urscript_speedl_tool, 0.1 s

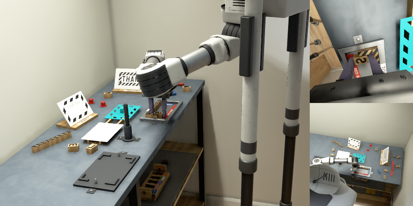R -27 654 1541, 0 100 0, -94 0 34, 40. Base. Camera 681, -2 37 93, 100 6 0

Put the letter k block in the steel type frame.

speedl(in_tool([0.001, 0.000, -0.112, 0.00, 0.00, 0.00]), a=5)
rq_move(163)
set_base([0.000, 0.000, 0.00])
